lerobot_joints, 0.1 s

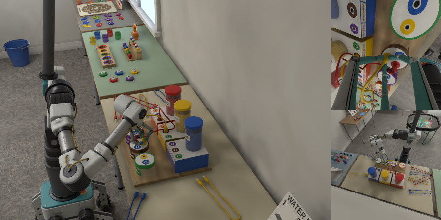R joints 5 73 24 130 -89 90 50, 428 -282 120, 29 29 -91, -94 27 -21, 12, tips 0 -12 197, 10 8 197, -12 2 197. Torso joints 201. Base. Camera 163 -1726 1224, 22 81 -54, 96 -28 -3
{"j1.pos": 5.1, "j2.pos": 72.5, "j3.pos": 23.5, "j4.pos": 129.8, "j5.pos": -89.0, "j6.pos": 90.5, "j7.pos": 49.5, "grip.pos": 7, "thumb_x.pos": 0.0, "thumb_y.pos": -12.1, "thumb_z.pos": 197.0, "index_x.pos": 9.9, "index_y.pos": 7.8, "index_z.pos": 197.2, "middle_x.pos": -12.1, "middle_y.pos": 2.1, "middle_z.pos": 197.2, "t1.pos": 201.5, "forward.pos": 0.0, "left.pos": 0.0, "turn_left.pos": 0.0}

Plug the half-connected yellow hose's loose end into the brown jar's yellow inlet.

{"j1.pos": 5.1, "j2.pos": 72.5, "j3.pos": 23.4, "j4.pos": 129.7, "j5.pos": -89.0, "j6.pos": 90.4, "j7.pos": 49.3, "grip.pos": 10, "thumb_x.pos": 0.0, "thumb_y.pos": 5.9, "thumb_z.pos": 190.1, "index_x.pos": -12.1, "index_y.pos": -6.7, "index_z.pos": 186.2, "middle_x.pos": 12.8, "middle_y.pos": -7.4, "middle_z.pos": 186.2, "t1.pos": 201.0, "forward.pos": 0.0, "left.pos": -0.1, "turn_left.pos": 0.0}
